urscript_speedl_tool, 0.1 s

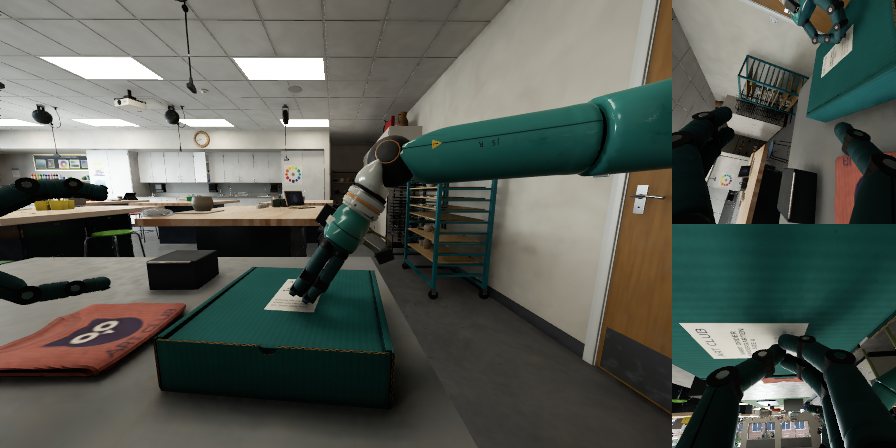R -51 150 330, -56 83 -1, 1 -1 -100, 0, tips 0 -6 145, 12 3 146, -12 3 146. L -317 58 287, 72 7 69, 15 96 -25, 103, tips 0 61 145, 12 -60 147, -12 -60 147. Base. Head -3 8. Camera 241, 0 14 99, 100 0 0

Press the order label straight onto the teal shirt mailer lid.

speedl(in_tool([-0.076, -0.006, 0.017, 0.00, 0.00, 0.00]), a=5) # right
rq_move(255) # right
set_thumb([0.000, 0.000, 0.000]) # right
set_index([0.000, 0.000, 0.000]) # right
set_middle([0.000, 0.000, 0.000]) # right
speedl(in_tool([-0.028, 0.002, -0.047, 0.02, 0.04, 0.13]), a=5) # left
rq_move(44) # left
set_thumb([0.000, 0.000, 0.000]) # left
set_index([0.000, 0.000, 0.000]) # left
set_middle([0.000, 0.000, 0.000]) # left
set_base([0.000, 0.000, 0.00])
set_head([0.00, 0.00])
